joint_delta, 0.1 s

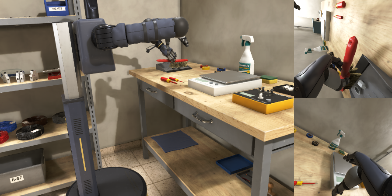R joints 94 22 -85 120 -139 115 -77, 520 -64 1124, 32 -11 -94, 88 -32 34, 96, tips 15 -12 123, 21 106 124, 4 106 125, -13 107 122, -28 104 102. L joints 90 52 -102 63 -50 45 66, 705 366 992, 64 13 -76, 0 99 17, 30, tips 16 -24 124, 22 -69 126, 5 -68 125, -12 -59 121, -28 -64 109. Torso joints 725. Camera -170 -1309 1254, 34 89 -29, 93 -37 -6

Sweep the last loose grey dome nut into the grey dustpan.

R500499500501500502501500 L467503521463521510447485t503460483i498528489m500515494r500499500l500500500
